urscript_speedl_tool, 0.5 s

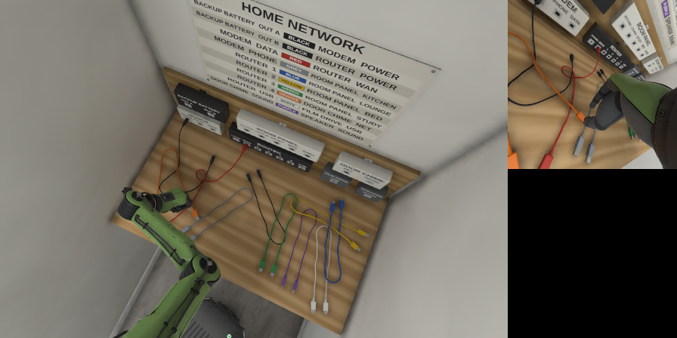R -258 1171 247, 14 97 -19, 80 0 60, 11, tips 15 28 125, 15 66 125, 6 43 74, -10 40 66. Base. Camera 2063, -1 95 31, 100 1 0

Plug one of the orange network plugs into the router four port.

speedl(in_tool([-0.007, 0.031, 0.096, 0.04, 0.05, 0.23]), a=5)
rq_move(225)
set_thumb([0.000, 0.000, 0.000])
set_index([0.000, 0.000, 0.000])
set_middle([0.000, 0.000, 0.000])
set_ring([0.000, 0.000, 0.000])
set_base([0.000, 0.000, 0.000])
